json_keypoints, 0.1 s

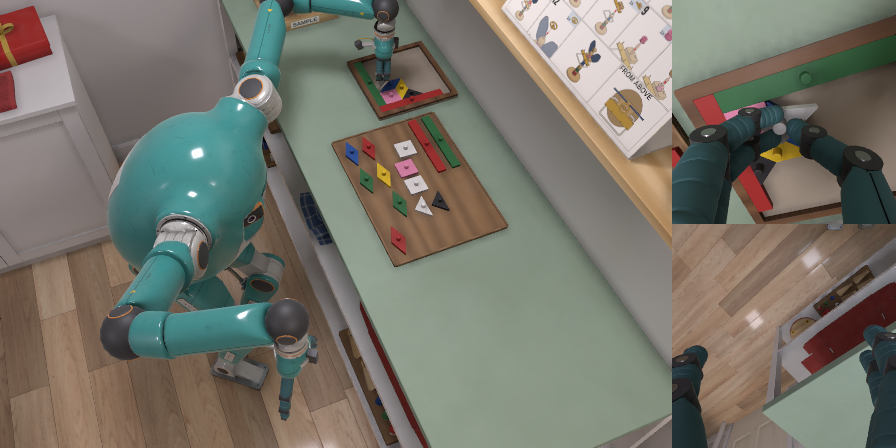R 407 -452 247, 0 0 -100, 0 100 0, 126, tips 0 -75 146, 12 74 147, -12 74 147. L 342 583 72, 0 0 -100, -28 96 0, 2, tips 0 10 145, 12 -8 147, -12 -9 146. Base. Camera 620 -884 1443, -16 54 -82, 96 26 -1
{"right": {"points": [407.0, -452.1, 366.9, 407.0, -525.1, 246.8, 407.0, -379.0, 246.9], "thumb": [0.0, -74.9, 145.6], "index": [11.5, 73.6, 146.7], "middle": [-11.5, 73.6, 146.7]}, "left": {"points": [341.5, 582.8, 192.1, 338.7, 593.0, 72.1, 344.8, 572.0, 72.1], "thumb": [0.0, 10.2, 145.1], "index": [11.5, -8.4, 146.5], "middle": [-11.5, -9.2, 146.2]}, "base": [0.0, 0.0, 0.000]}

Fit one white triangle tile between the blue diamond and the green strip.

{"right": {"points": [407.1, -452.1, 366.9, 407.1, -525.2, 246.9, 407.1, -379.1, 246.9]}, "left": {"points": [330.8, 598.2, 185.7, 326.3, 607.3, 65.7, 334.9, 588.9, 65.7], "thumb": [0.0, 8.8, 144.5], "index": [11.5, -6.6, 145.8], "middle": [-11.5, -7.8, 146.3]}}
